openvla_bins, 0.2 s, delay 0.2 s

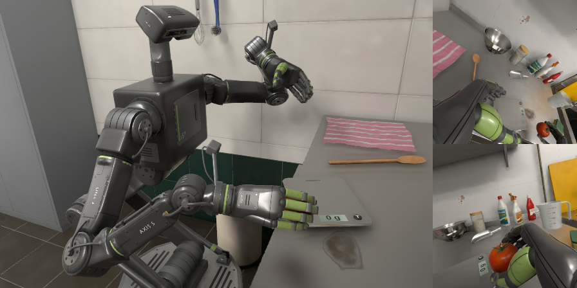R 166 124 647, 81 27 53, 57 -13 -81, 61, tips 15 7 125, 21 81 126, 4 84 125, -12 78 122, -27 80 109. L 216 -160 898, -11 71 -69, -97 -23 -9, 84, tips 15 1 125, 21 -97 126, 4 -99 125, -12 -98 122, -28 -98 106. Camera 460, -4 -92 -38

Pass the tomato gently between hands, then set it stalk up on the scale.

151 108 153 121 130 127 123 128 128 128 128 128 128 128 128 128 128 128 128 128 128 128 140 149 105 140 122 120 231 128 128 128 128 129 128 128 128 128 128 128 128 128 128 128
